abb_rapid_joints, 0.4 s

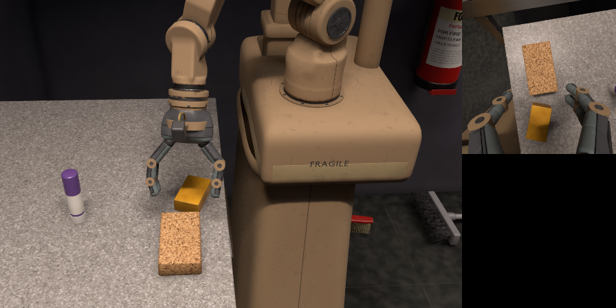R joints 60 28 125 52 25 -24, 277 -237 82, 40 -6 -91, -12 -99 1, 78, tips 0 -46 122, 10 46 123, -10 45 123. Torso joints 505. Camera 890 -222 587, -81 7 -58, 7 100 2
MoveAbsJ [60.3,27.9,125.0,52.3,25.2,-24.1], vmax, fine, tool0;
g_MoveTo 77.5;
Set_thumb [0.0,-46.4,122.2];
Set_index [9.7,45.6,123.2];
Set_middle [-9.7,45.5,123.3];
Set_torso [505.4];

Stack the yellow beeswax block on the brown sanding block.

MoveAbsJ [72.2,21.7,140.9,80.9,24.5,-55.0], vmax, fine, tool0;
g_MoveTo 78.0;
Set_thumb [0.0,-47.3,122.2];
Set_index [9.7,45.9,123.2];
Set_middle [-9.7,45.9,123.2];
